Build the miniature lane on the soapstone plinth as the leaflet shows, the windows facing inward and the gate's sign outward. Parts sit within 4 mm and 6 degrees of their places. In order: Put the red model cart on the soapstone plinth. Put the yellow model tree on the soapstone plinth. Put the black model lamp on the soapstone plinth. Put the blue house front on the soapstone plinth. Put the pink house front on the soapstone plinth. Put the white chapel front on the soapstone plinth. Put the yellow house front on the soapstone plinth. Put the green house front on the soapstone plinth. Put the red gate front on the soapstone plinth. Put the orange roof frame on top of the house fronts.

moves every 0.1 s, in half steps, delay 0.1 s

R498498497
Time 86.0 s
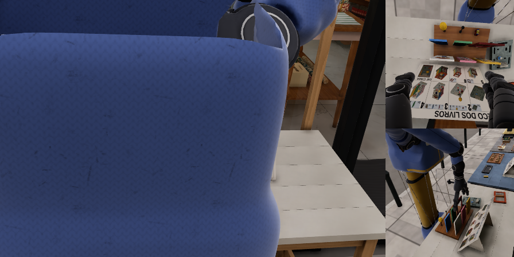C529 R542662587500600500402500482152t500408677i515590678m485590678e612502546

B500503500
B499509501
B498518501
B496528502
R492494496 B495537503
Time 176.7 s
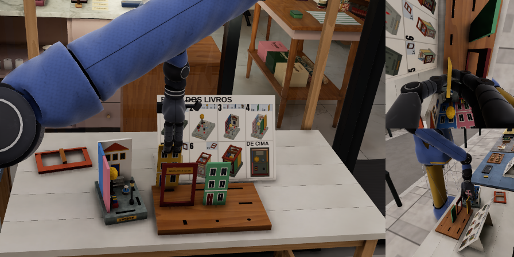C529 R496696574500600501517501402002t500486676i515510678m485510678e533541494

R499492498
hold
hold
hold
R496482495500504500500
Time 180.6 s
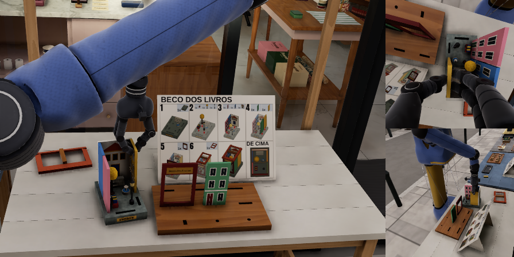C529 R467699573498600499406498466002t500486676i515510678m485510678e529550505

R498498497
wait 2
Rt500516492i500487494m500487494
Rt500503499i500498499m500498499
Rt500499500i500501500m500501500
Rt500498500i500502500m500502500
Rt500497500i500503500m500503500
Rt500495500i500508500m500507500
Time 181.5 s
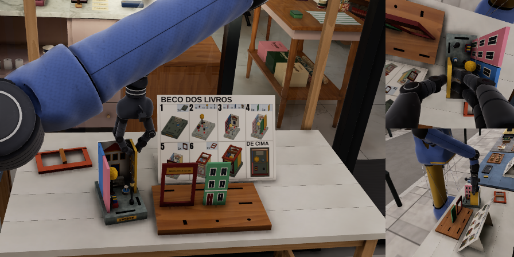C529 R467699573498600499406498466006t500483676i515512678m485512678e529550506

Rt500494500m500507500
Rt500497500
hold
Rt500501500
hold
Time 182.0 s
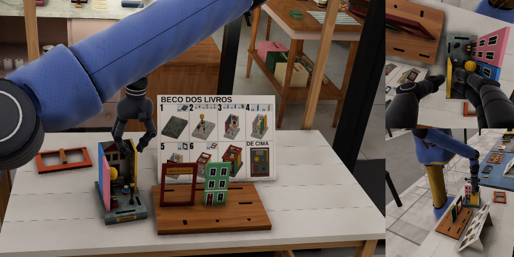C529 R467699573498600499406498466019t500478676i515520678m485519678e528550506

hold
hold
hold
hold
hold
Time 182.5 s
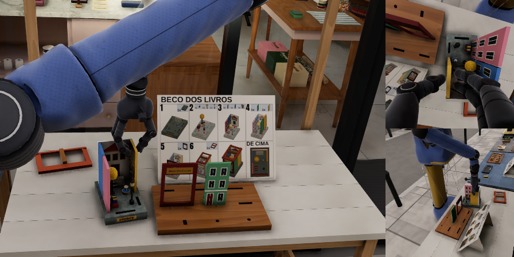C529 R467699573498600499406498466018t500479676i515520678m485520678e528550506

R499482498t500493501i500507500m500507500
R500466497500498500500
R511452495500492500500t500494500
R529448489500482500500
R564462483500462500500
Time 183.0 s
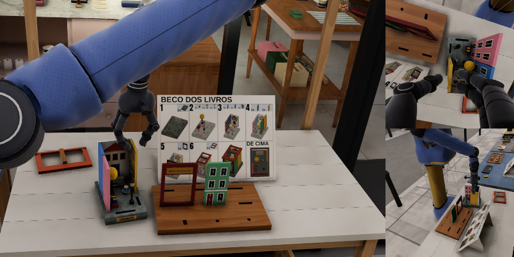C529 R469692572498600499408498462031t500473677i515526678m485526678e530548503

R594480479502442499500e549514438
R611490476500434497500
R616492476500432497500
R614492474500430497500
R610490475502432496500
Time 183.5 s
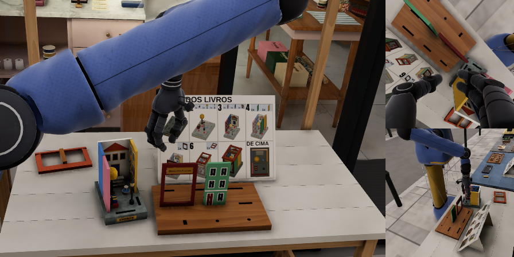C529 R496688567498600499441498419032t500472676i515527678m485526678e542550485

R611488476502432496500
R613490475502432496500
R607494477500436497500e507478458
R591498479500446497500e498476474
R570506484500458497500e499486486
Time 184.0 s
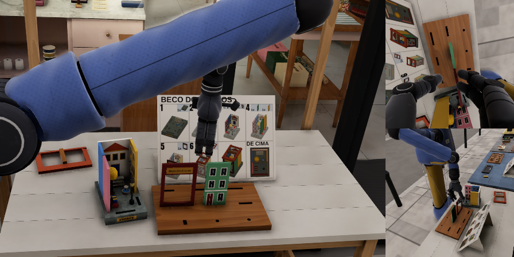C529 R524687562499600500497500400032t500472676i515527678m485526678e549548469

R552516487502468499500e503498493
R530520490502480499500e504510502
R512520496
R500512497
hold
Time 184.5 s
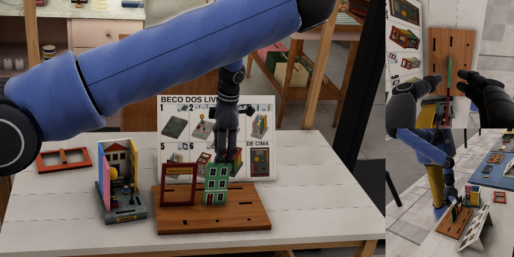C529 R534691560500600500518501402032t500472676i515527678m485526678e549547466

R498496497
hold
hold
R498508497t500501500i500497500m500498500
R498520497t500504500i500494500m500495500
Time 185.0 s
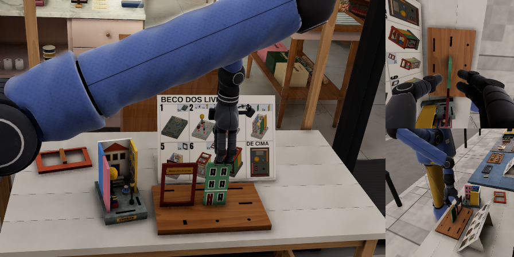C529 R534692560500600501517501402032t500472676i515527678m485526678e549547466

R499530498
R499532498t500504500i500494499m500495500
R498526497t500504500i500494499m500495500
R498514497t500504500i500494500m500495500
R498504497t500504500m500495500
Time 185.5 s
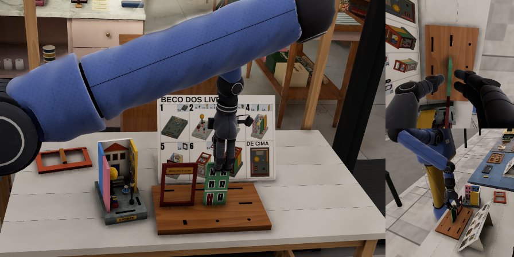C529 R534700560500600500517500402019t500478676i515518678m485520678e550553468

Rt500504500i500496500m500495500
Rt500504500i500495500m500495500
Rt500504500i500495500m500495500
Rt500504500i500495500m500495500
Rt500501500i500498500m500495500
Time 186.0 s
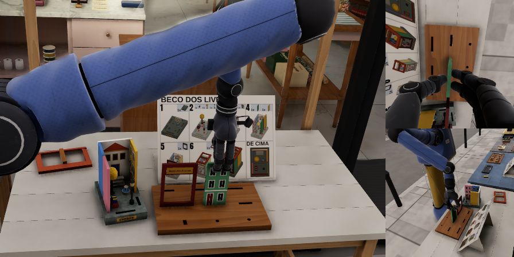C529 R534701560500600501517501402006t500483676i515512678m485513678e551553468

Rm500499500
Rt500510495i500491496m500492496
Rt500521490i500484492m500485492
Rt500528485i500478489m500479489
Rt500527486m500480490
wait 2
R498484497
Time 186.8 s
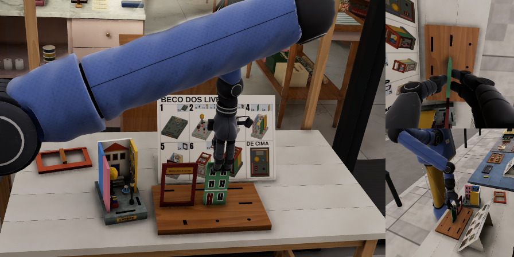C529 R534701560500600501517500402002t500486675i515510678m485510677e551553469

R498474497
R498468497
R499472498
R499480498
hold
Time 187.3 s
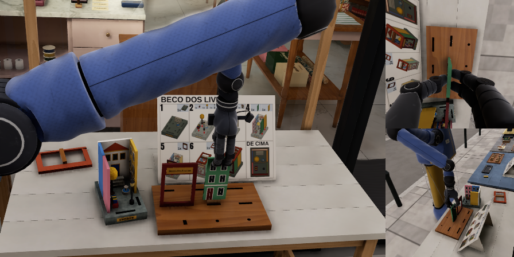C529 R534696560500600501517501402002t500486675i515510678m485510677e550550467

hold
hold
hold
R498482497
R498464497
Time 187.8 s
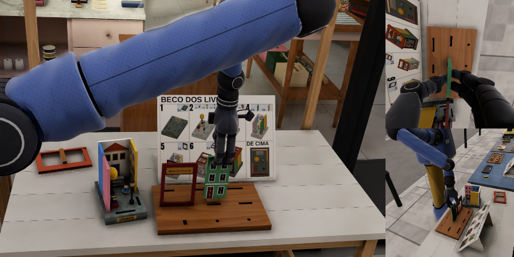C529 R534695560500600501517501402002t500486675i515510678m485510677e550549467

R498440497
R498422497
R498400497
R496384498
R490372497499506498500
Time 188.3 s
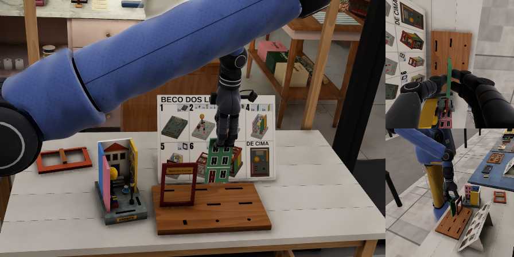C529 R534676560500600501517501402002t500486675i515510678m485510677e547539462

R479376495499514498500
R446394494498538501500
R414418491497562502500
R400454488497574502500
R400482488497574502500
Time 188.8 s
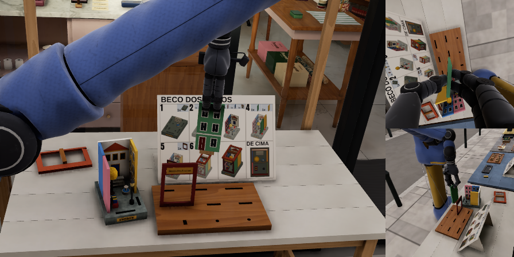C529 R521649559501600501485501401002t500486675i515510678m485510677e541526455

R397496488497576502500
R397498488497574502500
R397500488497574502500e501516532
R397516488498572504500
R397536488500570503500
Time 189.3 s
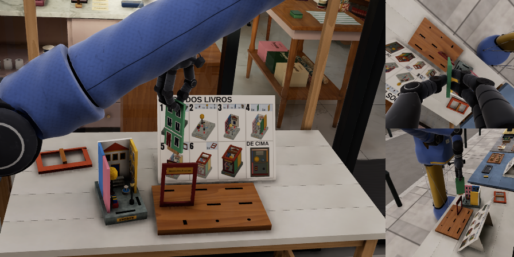C529 R495649556500600499426499433002t500486675i515510678m485510677e542529461

R411560490500558503500
R438576496500536503500
R462584498500518503500
R478584496
R483580497501502502500
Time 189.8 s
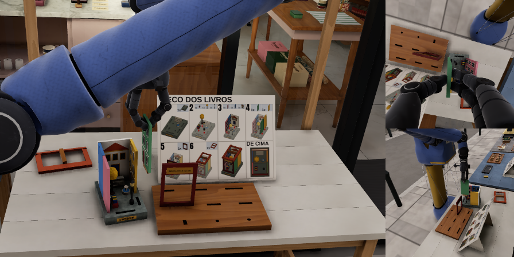C529 R478668555499600499406498465001t500486675i515510678m485510677e540537475

R486576498
R487574499
R487570499
R490560500
R492546499
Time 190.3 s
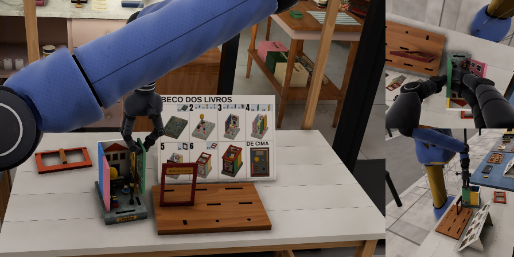C529 R475688555498600498406498465001t500486675i515510678m485510677e539545486

R494528499
R498514497
R498506497
hold
hold
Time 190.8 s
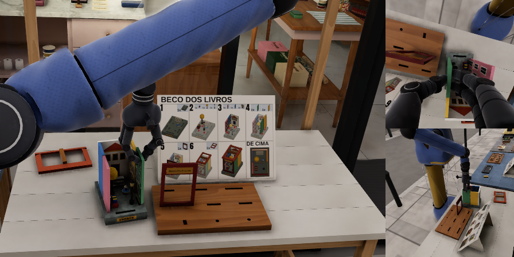C529 R474695555498600499406498465001t500486675i515510678m485510677e539549489

hold
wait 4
R496498498
R495500496
R495500496
R498500497
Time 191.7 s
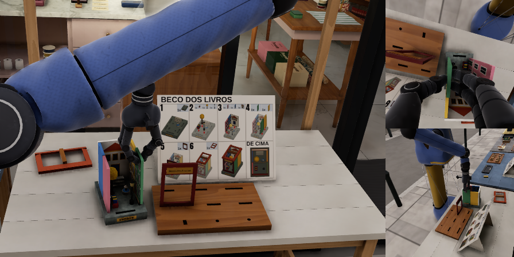C529 R473695555498600499406498465001t500486675i515510678m485510677e539549490

R499502498
R499504498
R498506497
R498508497
R498508497
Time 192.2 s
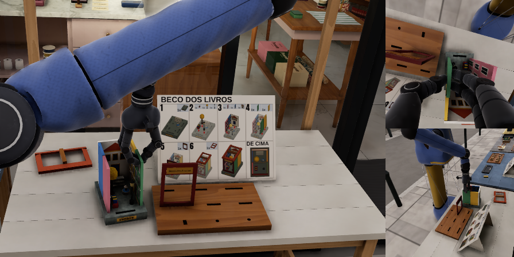C529 R473697555498600499406498465001t500486675i515510678m485510677e538549491

R498508497
hold
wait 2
R499498498t500513494i500489495m500489495
Rt500499500i500499500m500499500
Rt500499500i500501500m500501500
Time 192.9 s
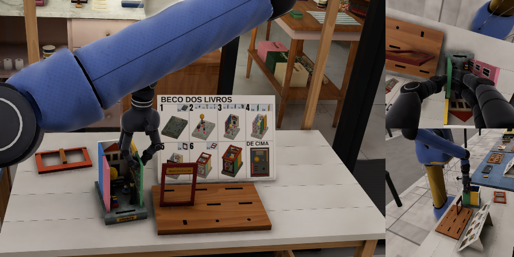C529 R473699555498600499406498465002t500486675i515510678m485510677e538550492

Rt500498500i500503500m500503500
Rt500497500i500504500m500504500
Rt500495500i500508500m500507500
Rt500495500m500507500
Rt500498500m500505500
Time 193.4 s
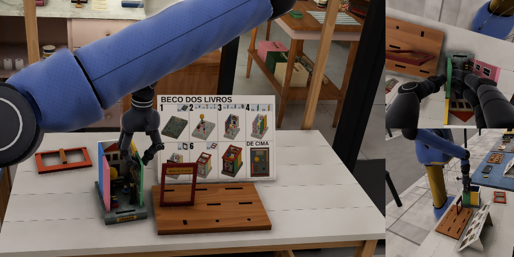C529 R473699555498600499406498465011t500481676i515515678m485514678e538550492

Rt500500501
hold
hold
hold
hold
R498482497t500493500i500507500m500507500
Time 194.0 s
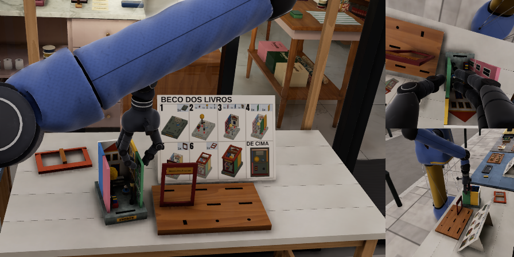C529 R473699555498600499406498465018t500479677i515520678m485519678e538550492

R499468496500498500500
R502454496500488500500
R510448497502476499500
R532456499502452499500
R553472498500432497500e508480467
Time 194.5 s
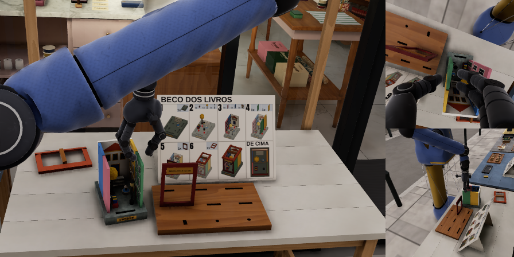C529 R475689555498600500412498453031t500472677i515526678m485526678e539547487

R566486499500422497500e500470473
R570490498500420497500e500470473
R572490497500420497500e503478470
R575490498502418499500e505482469
R568494498502424499500e502482476
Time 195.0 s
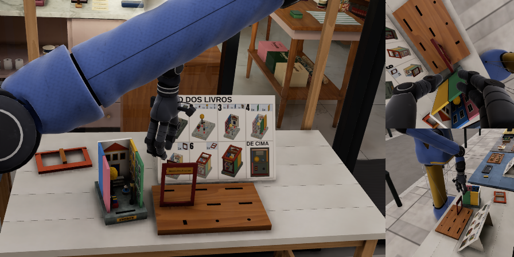C529 R494687555500600499464499407032t500472677i515526678m485526678e541540478

R558500498503432498500
R542510497503446498500
R530516498502458499500
R518522497500474497500
R505520496
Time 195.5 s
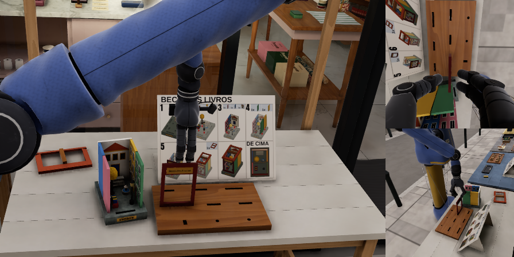C529 R506689555500600501515501401032t500472677i515526678m485526678e541537473

R498512497500498500500
hold
hold
hold
hold
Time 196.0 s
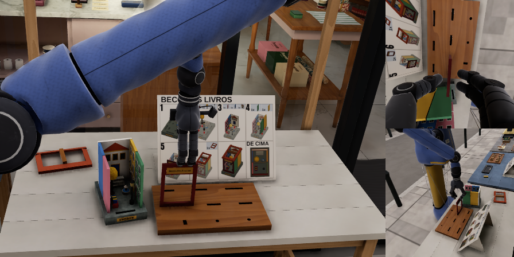C529 R507692555500600500518500402032t500472677i515526678m485526678e541538475

R499508498t500505500i500495500m500496500
R499520498502500499500
R499530498t500505500i500495500m500496500
R499530498t500505500i500495500m500496500
R499524498t500505500i500495500m500496500
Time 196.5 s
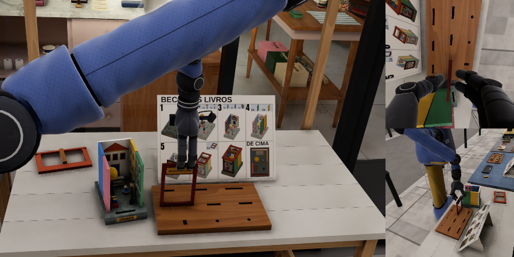C529 R507696555501600501518501402023t500477677i515522678m485523678e542541476

R498516497t500505500i500495500m500496500
R496506498t500505500i500495500m500496500
Rt500505500i500495500m500496500
Rt500505500i500495500m500496500
Rt500505500i500495500m500495500
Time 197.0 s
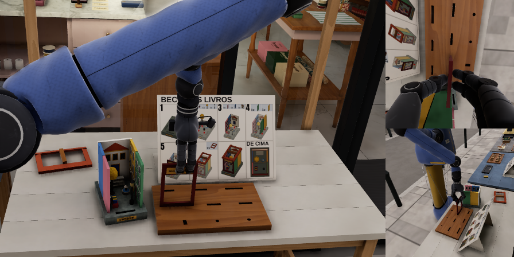C529 R507701555501600501517501402008t500485677i515515678m485517678e543544478

Rt500501500i500499500m500495500
Rm500495500
Rt500511495i500491496m500494497
Rt500522489i500483492m500487493
Rt500530483i500477489m500481490
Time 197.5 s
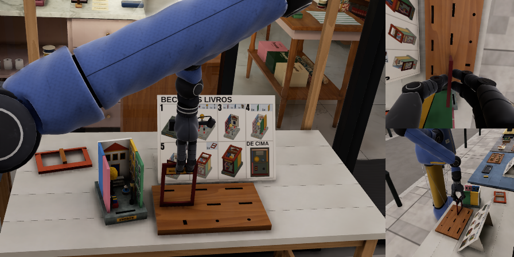C529 R507701555501600501517501402004t500487677i515513678m485513678e543544478

Rt500528485m500480491
hold
Rm500480491
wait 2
R499484498
R499472498
R498468497
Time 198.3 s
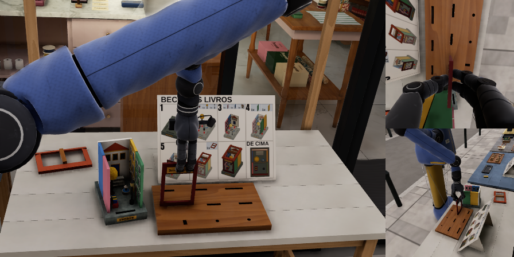C529 R507699555501600501517501402002t500488676i515512678m485513677e543544478

R498472497
hold
R499492498
hold
hold
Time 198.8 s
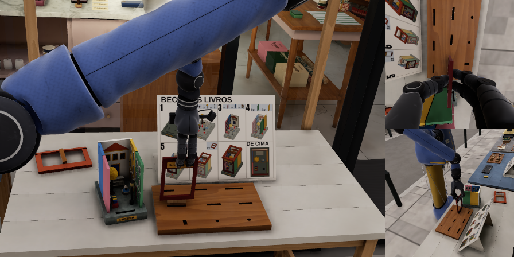C529 R507695555501600501517501402001t500489676i515512678m485513677e542541476

R496482495
R493468490
R476466478500498500500
R457474457497494500500e491480491
R437482440497490500500e491480494
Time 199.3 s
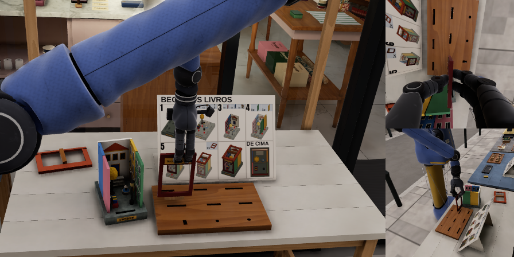C529 R504690552501600501518501402001t500489676i515512678m485513677e542537473

R422490426496488498500
R413494420496488498500
R406498422497488500500
R406502452497488500500
R411508486497490500500e468504568
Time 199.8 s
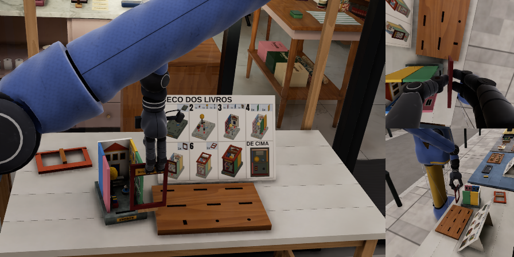C529 R482689534502600499529499404001t500489676i515512678m485513677e539532473

R429514522496494501500
R450514544
R472512543500498503500
R485510531
R493508515
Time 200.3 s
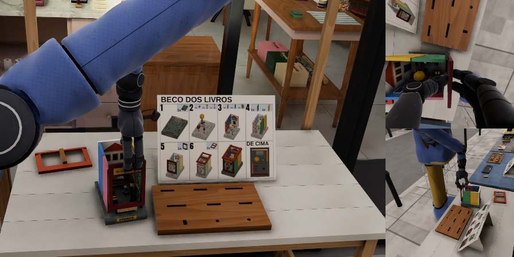C529 R469693541503600497533496406001t500489676i515512678m485513677e529533491

R498508504
hold
hold
hold
hold
hold
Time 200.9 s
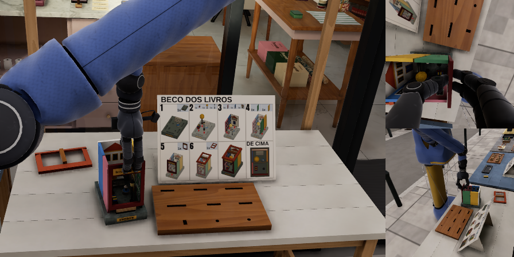C529 R468695542502600497533497406001t500489676i515512678m485513677e528534494

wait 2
R496498498
R496500498
R496500498
R498502497
R498502497
R498504497
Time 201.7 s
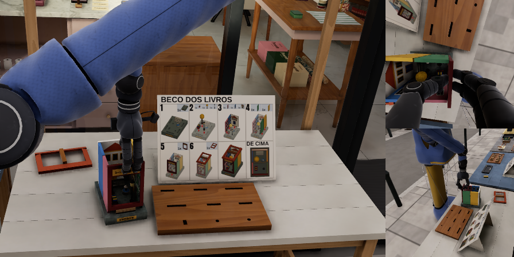C529 R468695542502600497533497406001t500489676i515512678m485513677e528535494

R498506497
R498508497
R499508498
R499508498
R499506498t500526486m500479490
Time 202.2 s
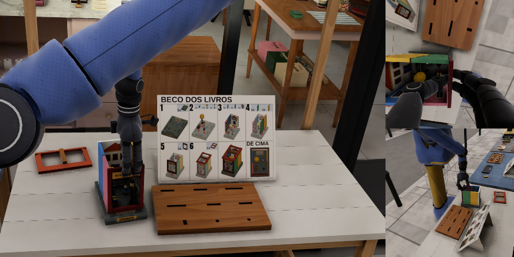C529 R468698542502600497533497406001t500489676i515512678m485513677e528536496

hold
R498496497
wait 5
Rt500522489i500481492m500482492
Rt500509496i500492497m500492497
Rt500499500i500501500m500501500
Rt500498500i500502500m500502500
Rt500497500i500503500m500503500
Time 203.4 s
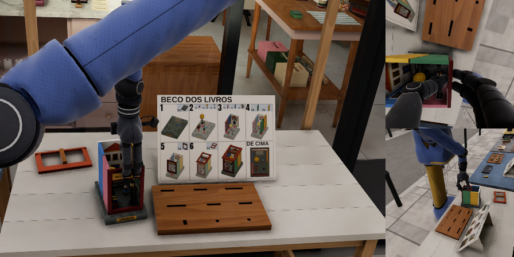C529 R468699542502600497533497406005t500487676i515514678m485514678e528537496

Rt500497500i500504500m500504500
Rt500494500i500505500m500505500
Rm500503500
Rt500496500
hold
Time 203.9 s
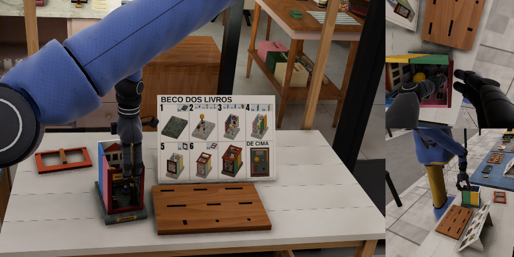C529 R468699542502600497533497406016t500480676i515519678m485519678e528537496

hold
hold
R498486497
R498470497
R498452497
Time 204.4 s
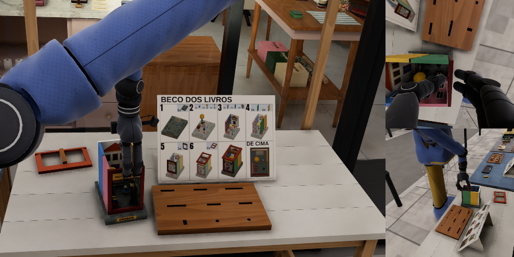C529 R468697542502600497533497406018t500479676i515520678m485519678e528536496

R499438498
R499430498
R498426497
R498434497
R499448498
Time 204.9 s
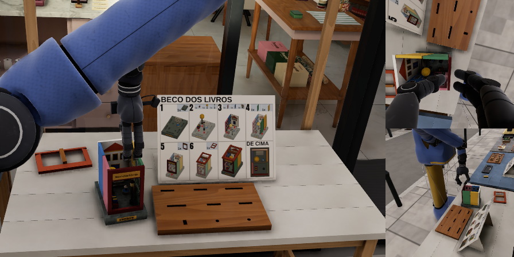C529 R468681542502600498533497406018t500479676i515520678m485519678e529528486

R499462498
R497472500
R498484497
hold
hold
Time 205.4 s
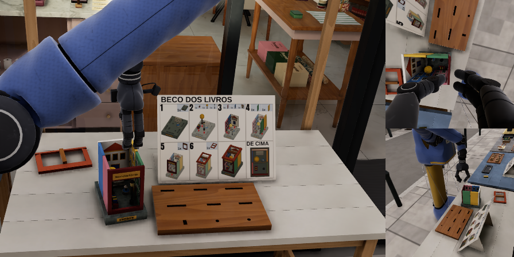C529 R468674542502600498533497406018t500479676i515520678m485519678e528523481

hold
B500500504
B499501514
B498502529
B498503543
B497504556
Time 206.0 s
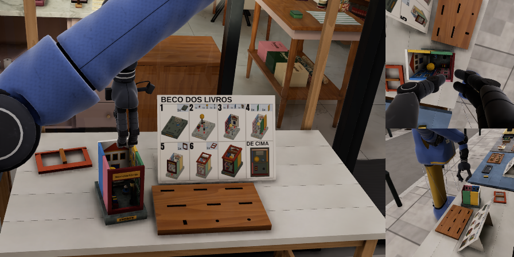C529 R461674545502600498537497407018t500479676i515520678m485519678e524523487

B497505565
B496506572
B496506574
B496506572
B497505569
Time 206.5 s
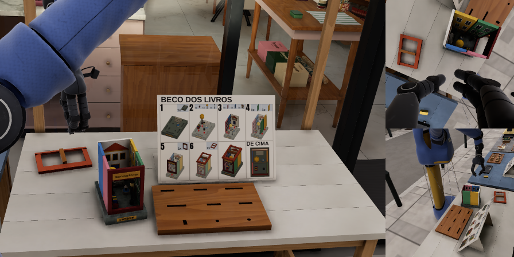C529 R421674559503600498558497418018t500479676i515520678m485519678e496523518

B497504559
B497504548
B498503534
B499501518
hold
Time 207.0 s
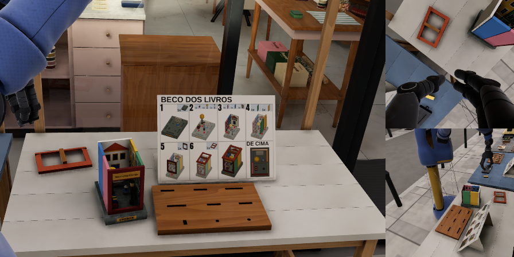C529 R386674563504600499573496432018t500479676i515520678m485519678e467523537

hold
hold
hold
R498496497t500499500i500501500m500501500 B500500500
R501488502500496500500t500490500i500509500m500510500
